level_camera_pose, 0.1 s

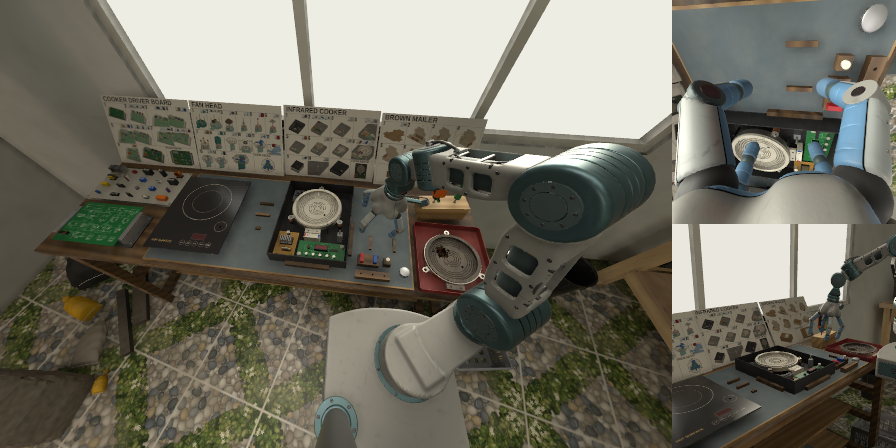R 142 604 445, -10 98 17, -80 2 -60, 115, tips 0 -66 158, 68 0 158, 0 68 158, -68 0 158. Base. Head 3 55. Camera 762, 0 82 57, 100 0 0
R535651361490598517420502440115t500500500i500500500m500500500r500500500 B500500500 E500500

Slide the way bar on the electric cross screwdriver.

R542651360490597521415503447096t500511500i489500500m500490500r511500500 E500499
